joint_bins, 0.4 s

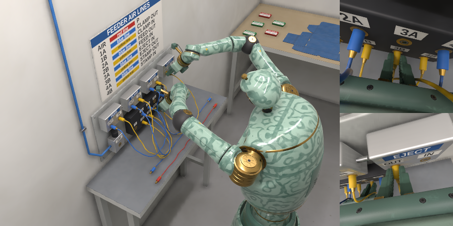R joints 132 35 -109 89 -122 77 -144, 681 -200 255, 64 -2 -77, -2 -100 1, 13. L joints 114 -10 -114 60 -127 71 -119, 679 -77 100, 64 -1 -77, 0 -100 1, 13. Torso joints 227. Base. Camera -121 1106 1311, 40 -64 -66, -86 -51 -3

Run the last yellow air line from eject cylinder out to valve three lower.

131 130 128 133 129 132 128 55 131 132 129 138 128 130 131 55 128 129 128 128
